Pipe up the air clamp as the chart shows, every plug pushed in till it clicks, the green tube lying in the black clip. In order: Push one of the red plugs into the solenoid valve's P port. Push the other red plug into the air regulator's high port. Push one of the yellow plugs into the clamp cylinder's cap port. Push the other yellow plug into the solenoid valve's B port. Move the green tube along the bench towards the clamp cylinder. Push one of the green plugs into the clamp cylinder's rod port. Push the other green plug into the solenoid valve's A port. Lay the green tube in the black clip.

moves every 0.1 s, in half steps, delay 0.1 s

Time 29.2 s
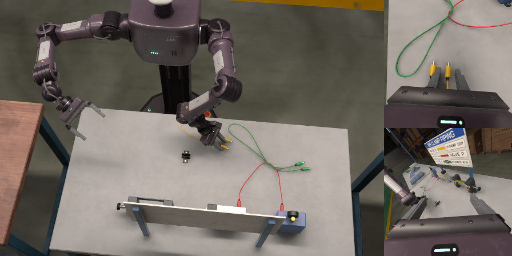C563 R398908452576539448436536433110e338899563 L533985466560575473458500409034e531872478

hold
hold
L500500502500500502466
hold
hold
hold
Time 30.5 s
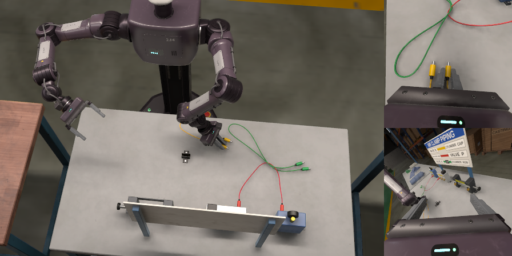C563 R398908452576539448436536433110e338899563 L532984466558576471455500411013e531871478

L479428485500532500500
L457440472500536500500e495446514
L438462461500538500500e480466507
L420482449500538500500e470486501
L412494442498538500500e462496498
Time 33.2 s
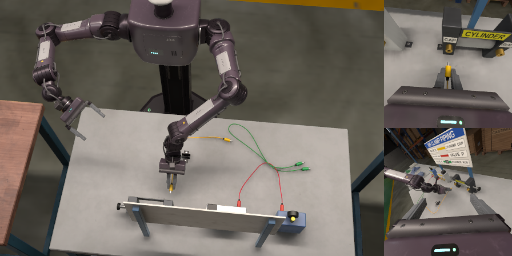C563 R398908452576539448436536433110e338899563 L472974411493576435401500511013e536877478

hold
L501498486
L499496470
L499494468
L499496472
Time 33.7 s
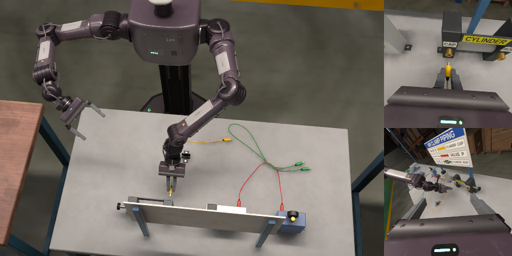C563 R398908452576539448436536433110e338899563 L472974407493576435401500511013e535877478

L501498478
L501498484
L501500484
L499500480
L499500468496498500500
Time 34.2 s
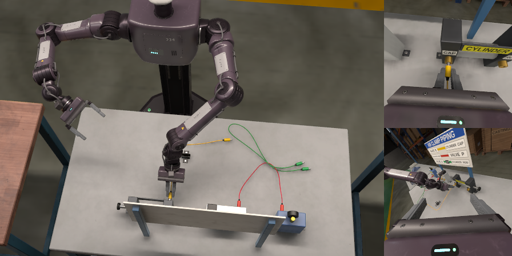C563 R398908453576539448436536433110e338899563 L472974402493576436401500511013e532878477

L498502458494498502500
L500502458494500502500
hold
hold
hold
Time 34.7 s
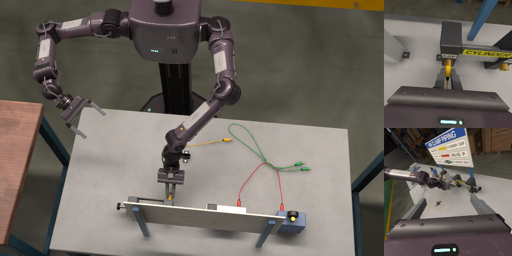C563 R398907454576539448436536433110e338899563 L471974400494576435401500510013e530880477

L501502478
L502500490496500502500
L502500498498500502500
L502500504500500502521
L502500504
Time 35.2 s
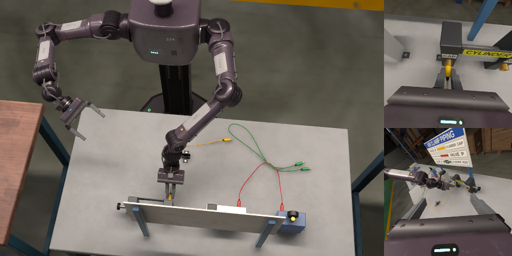C563 R397908452576539448436537433110e338899563 L471974400494576435400500510013e531879477

hold
hold
hold
hold
L504494506
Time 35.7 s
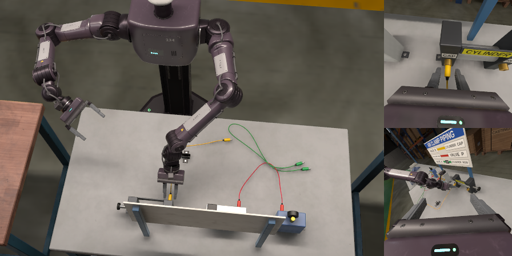C563 R397908452576539448436536433110e338899563 L471974400493576435401500510034e532879477

R502498504 L503480516
L505462526e508472500
L504442538
L506428550
L508422554
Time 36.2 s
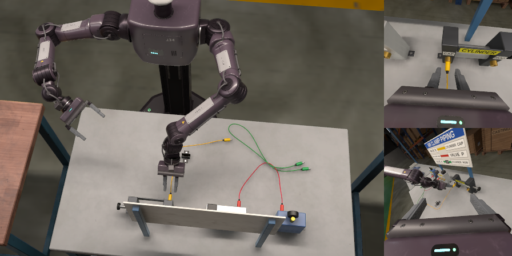C563 R397908452576539448436536433110e338899563 L472965407493576435401500510034e535873478

L508422554
L508426552
L508432546
L506448536e507466512
L503466526e502476508
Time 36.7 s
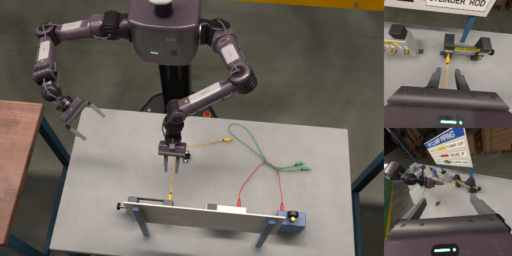C563 R398908452576539448436536433110e338899563 L474945421493576435401499510034e544861483

L501484514
hold
hold
hold
B499499500
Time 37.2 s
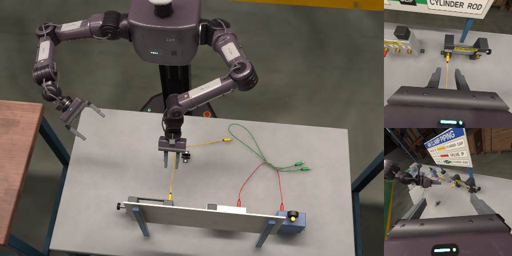C563 R397908452576539448436536433110e338899563 L474942423493576435401500510034e545858484

B493493500
B484484499
L498494508 B477477499
B478478499
B487487500
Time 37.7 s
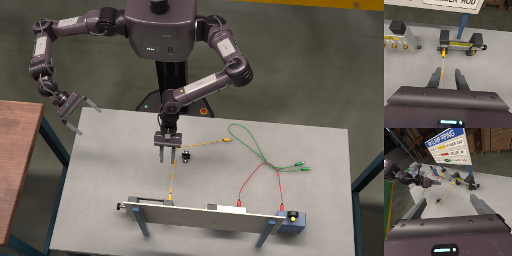C563 R391908460576539448435536433110e332899570 L467942431493576435401500510034e540858490

hold
hold
hold
hold
hold
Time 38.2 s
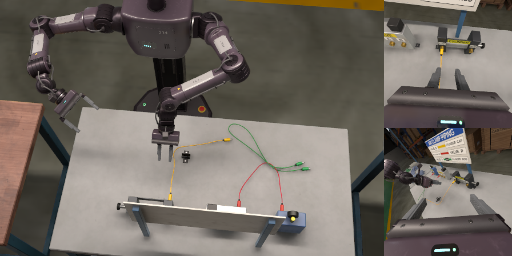C563 R391908461576540448435536433110e329898573 L467943431493576436400499510034e537858494

hold
hold
hold
hold
L520506507500490500500
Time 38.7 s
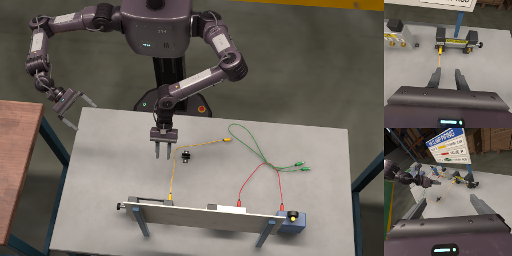C563 R389908463576539448435536433110e329899574 L465942433493576435401500510034e536858494

L531512519500480500500
R500498508 L543518530498474500500
L553524532498466500500
L561528533500462500500
L561530533500462500500e476500493
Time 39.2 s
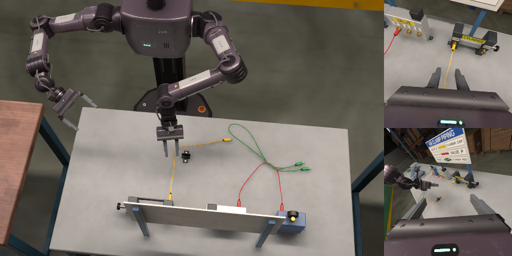C563 R389908463576539448436536433110e329899574 L476947439508575435401499487034e535860493

L563530535500462498500e464482497
L561528535500462498500e460476498
L561528537500462500500e460478498
L559526536500462500500e466488497
L561528537500462500500e468496497
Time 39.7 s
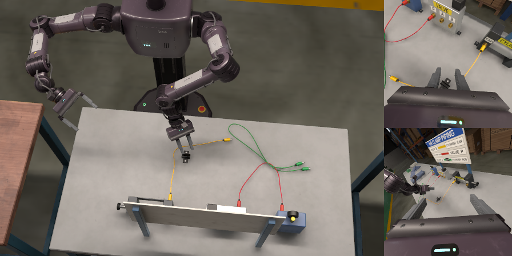C563 R389908463576539448435536433110e329899573 L492955448531575442412500452034e527856492

L561530537500462500500e474502497
L559528536500462500500e474500497
L558528538500462500500e480506495
L558528538500462500500e488512496
L558530538500462500500e488510496
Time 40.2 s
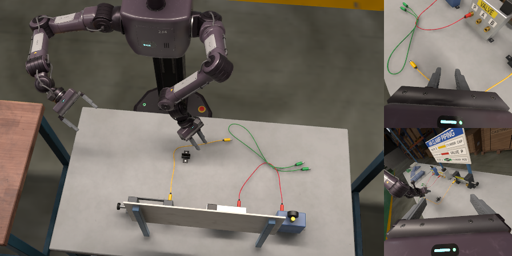C563 R389908463576539448435536433110e329899573 L508963458550575457435500424034e521856491

L558528538500462500500e494512496
L556528538500462500500
L556528538500462500500
L556528538500464500500
L554528538500464500500
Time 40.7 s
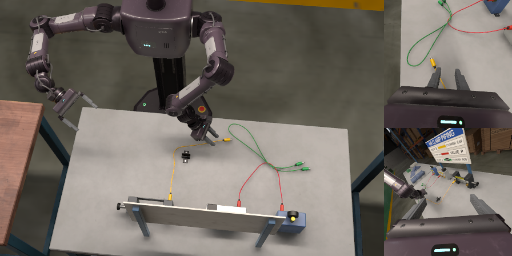C563 R389908463576539448435536433110e329899573 L524972468562575477466499406034e522860490

L551524536500466500500
L539520528500474500500
L525514519500484500500
L513506513502492500500
hold
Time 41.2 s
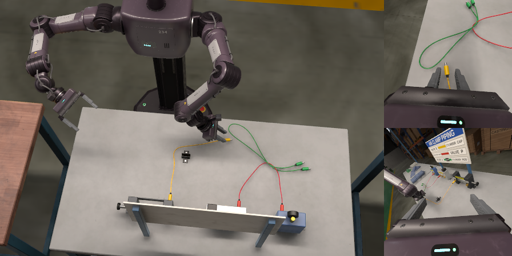C563 R389908463576539448435536433110e329899573 L534977475566575493490500400034e529866490

hold
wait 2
L500500500
L500498500
hold
hold
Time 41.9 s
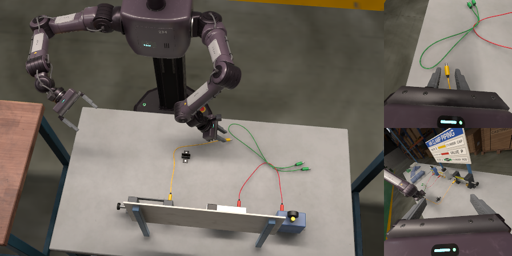C563 R389908463576539448435536433110e329899573 L534977475566575494490500400034e529866490

hold
L508514500498500500500
L512528500498502500500
L512532502
L510528502
L508524502
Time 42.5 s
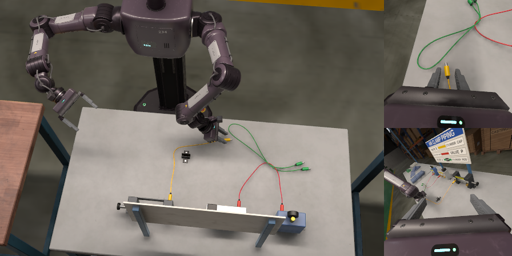C563 R389908463576539448435536433110e329899573 L535982475566575493489499401034e529870489

L506520502
L504512502
hold
L504502500500500500466
hold
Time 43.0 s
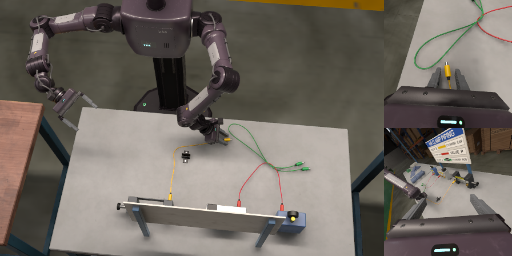C563 R389908463576539448435536433110e329899573 L536986475566575493489500401034e529873489

hold
hold
hold
hold
hold
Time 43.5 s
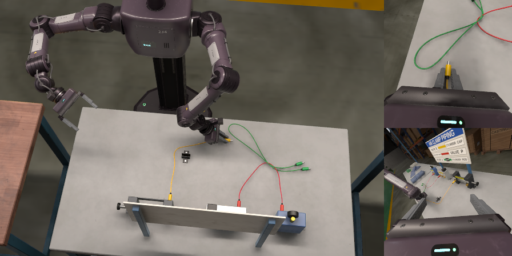C563 R389908463576539448435536433110e329899573 L536986475566575493490500401013e529873489

hold
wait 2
L502486500498510502500
L502468498498518502500
L502450498500524500500e524462511
L500440496500530500500
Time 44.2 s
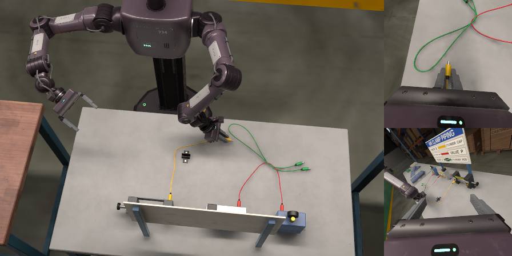C563 R389908462576539448435536433110e329899573 L536982474565575486480499402013e530869489

L498442490500534500500
L497450480500536498500
L493462466500536500500e523476517
L490476454500534500500e529486515
L488488441500534500500e526494511
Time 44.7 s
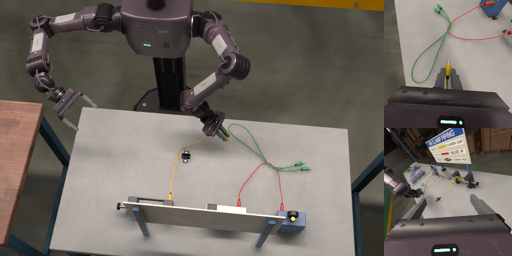C563 R389908463576539448435536433110e329899573 L535968468557575466449499414013e538858494

L485496433500536500500e526500509
L483498433500536502500e536514511
L483498433500534502500e551524516
L485498433498536500500e553530518
L485498433498536500500e551530520
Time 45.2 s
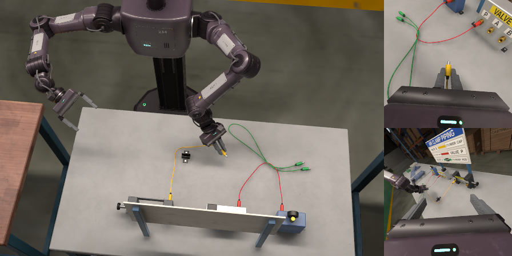C563 R389908463576539448435536433110e329899573 L530967449543575450424500435013e547860498

L483498435500536502500e551534522
L483498435500536502500e547530524
L483500435500536500500e539532522
L483502437500536500500e531534517
L484504439498534502500e525532515
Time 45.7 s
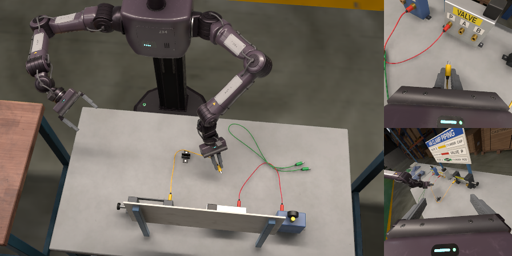C563 R389908463576539448435536433110e329899573 L525967430524575439407500464013e560868504

L486508443498532502500e520538509
L486514449500532500500e510534504
L488518453500530502500e502530496
L488520455500530502500e498530496
L490520458500528500500e492530490
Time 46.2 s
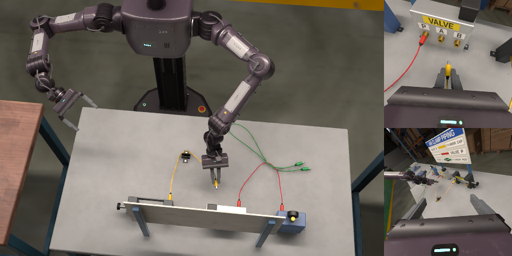C563 R389908463576539448435536433110e329899574 L522971415505575434400500492013e565877506

L491518468500522500500e490526490
L493510476500516502500e492520492
L496504488
hold
L504498500498500500500
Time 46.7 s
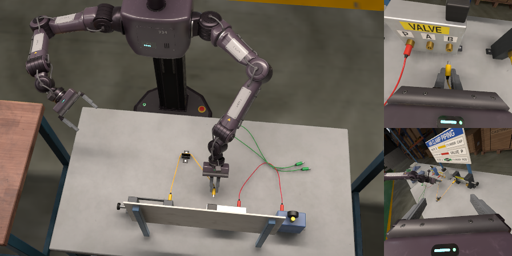C563 R389908463576539448435536433110e329899573 L519974408494575434400499508013e564882505

hold
L504500500500500500500
hold
hold
L503494486
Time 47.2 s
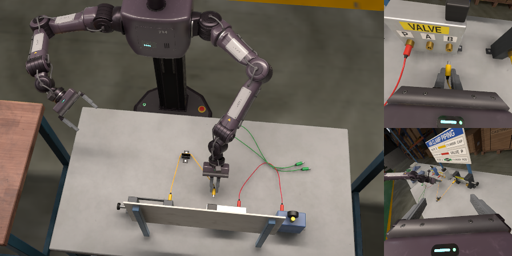C563 R389908463576539448435536433110e329899573 L519974408494575434400499509013e564882505

L503492470498500500500
L503492464
L506492462
L509492464496498498500
L513492465
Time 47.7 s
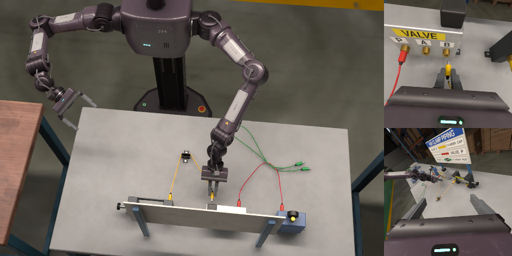C563 R388908463576539448435536433110e329899573 L517975403493576436401499510013e560883502

L516492461
L516492455492496500500
L518490443488496500500
L521486435
L524482441486494497500
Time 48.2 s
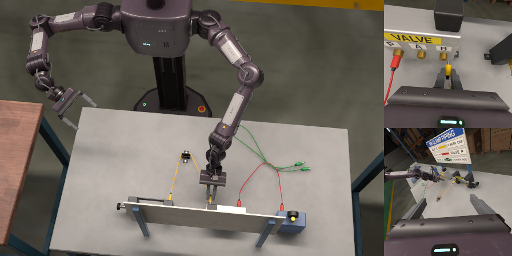C563 R388908464576539448435536433110e329899573 L515976399491577437401498511013e556885499

L528480449
hold
hold
L530480445
L529480439484494497500
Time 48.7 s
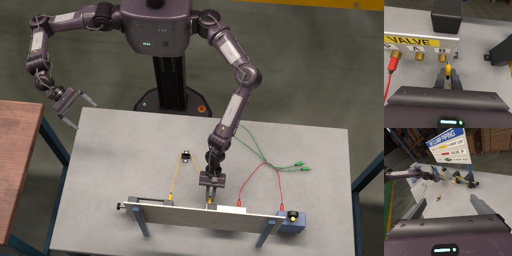C563 R389908464576539448435536433110e329899573 L515977398491577437401498512013e554886498

hold
L532478443
L504506494500500500500
hold
hold
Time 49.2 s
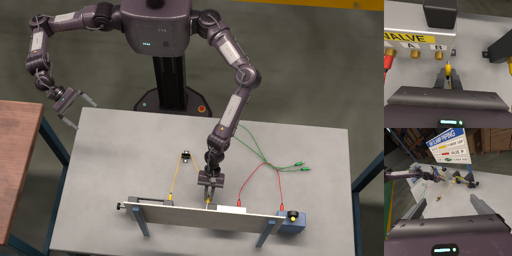C563 R389908464576539448435536433110e329899573 L513978399489579440401497513013e553886498

hold
hold
L533462439480490497500
L550448404470486495500
L550452410472488495500
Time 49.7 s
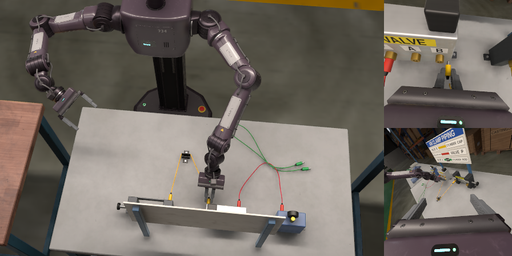C563 R389908464576539448436536433110e329899573 L513978397490578438401498513013e553887497

L506510498502500500500
hold
L498518506504502502500
hold
hold
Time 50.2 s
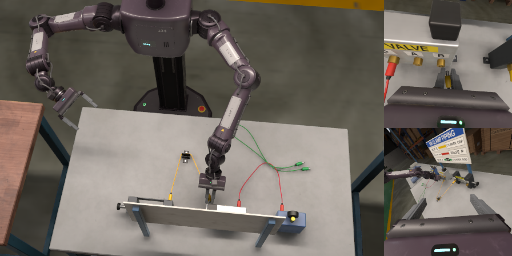C563 R389908463576539448435536433110e329899573 L514978396489578439401496513013e552887497

hold
hold
hold
hold
hold
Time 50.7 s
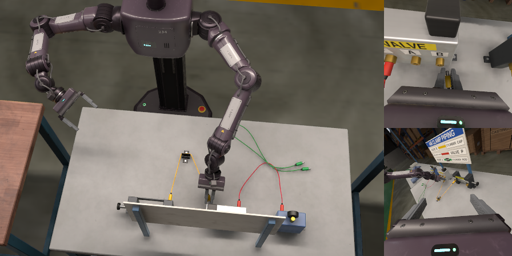C563 R389908463576539448435536433110e329900573 L514978395490578438401497513013e552887497

L502502512504494498500
L501502526510490498500
L499502532512490498500
L499504534512490496500
L499506534512490496500
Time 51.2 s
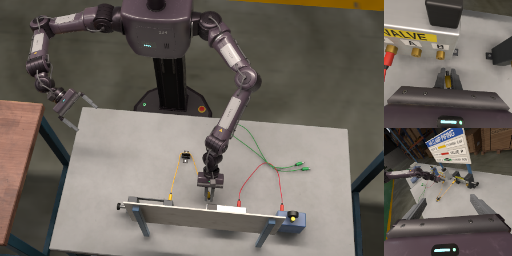C563 R389908462576539448435536433110e329899573 L513979400495582443400498506013e552886497

L499508532512488496500
L499510534512488496500
L499512534512490498500
L501516528508494498500
L501518520506496498500
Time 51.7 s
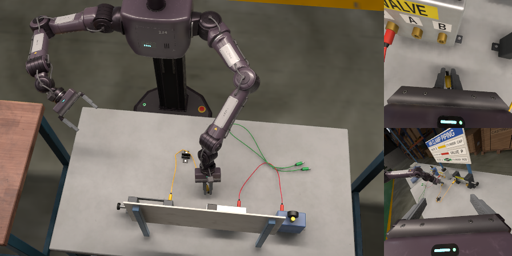C563 R389908462576539448435536433110e329899573 L513982408502588452400500496013e551886496

L501518516
L502516512500500500521
L504510506
hold
L502502504
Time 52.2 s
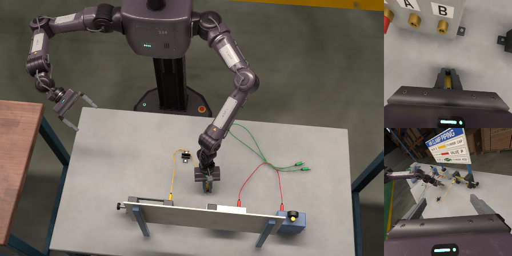C563 R389908463576539448435536433110e329899573 L513986411503588454400501495013e550887496

hold
hold
L500498502
L500490510494498500500
L499482520486498499500
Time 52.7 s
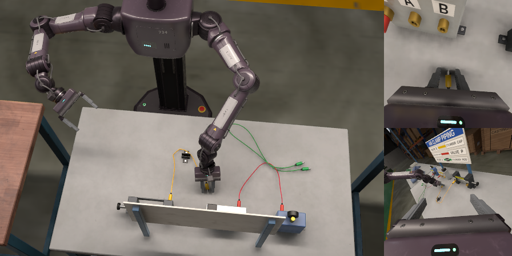C563 R389908462576539448435536433110e329899573 L513986412503588453400501495034e551888496

L501478524482498499500
L501476526482498499500
L499474528482498499500
L499476526482496499500e523490513
L501482522484496499500e514492511
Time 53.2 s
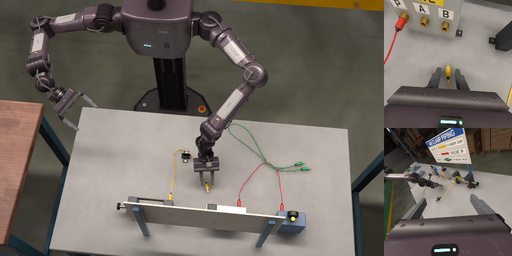C563 R389908463576539448435536433110e329899573 L512980418505579439400501493034e559885502

L499484518486498499500
L500490512
hold
hold
hold
L500512492500496500500
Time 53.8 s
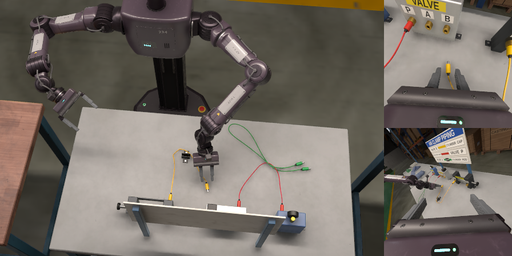C563 R389908463576539448435536433110e329899573 L512977421507574433400501491034e563884504

L501524484500490502500
L503528482500490502500
L503528486500494500500
L502524492
L502520498
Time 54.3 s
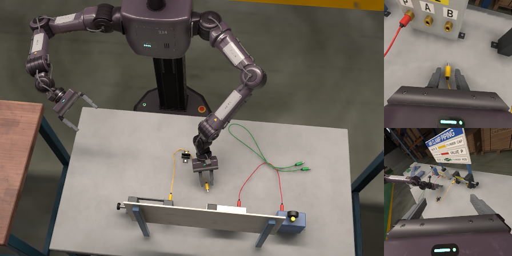C563 R389908462576539448435536433110e329899573 L512984417510575434401500485034e557889500

L502510500
hold
hold
L502504502502500500466
hold
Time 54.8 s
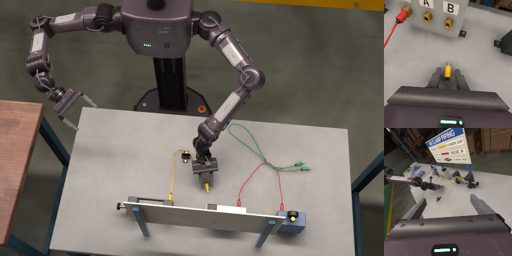C563 R389908463576539448435536433110e329899573 L512986417510575434401500485034e557889500

hold
hold
hold
hold
hold
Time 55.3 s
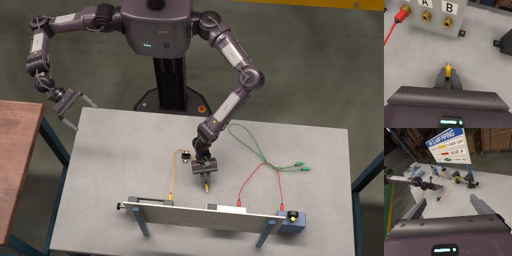C563 R389908463576539448435536433110e329899573 L512986417510575434401500485013e556889500

hold
L506476506500502500500
L504448508500506500500
L500420510500510500500
L497406516500512500500e529454521
L497400516500512500500
